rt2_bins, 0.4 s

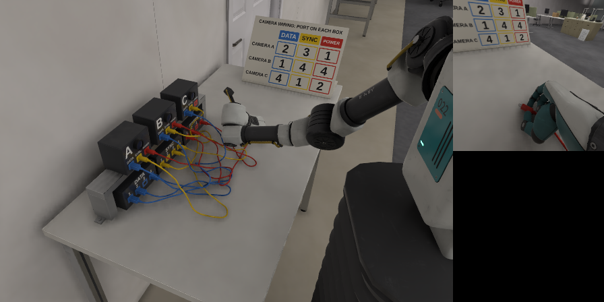R 372 -640 3, 22 -46 -86, -90 -44 0, 2, tips 17 34 106, 18 57 108, 6 44 64, -10 42 57, -22 41 52. Base. Camera 336 402 722, 9 -78 -62, -99 -12 1

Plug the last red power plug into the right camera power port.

0 133 104 132 128 129 173 255 128 128 128 128 127 128 128 129 128 128 128 127 128 128 127 128 128 128
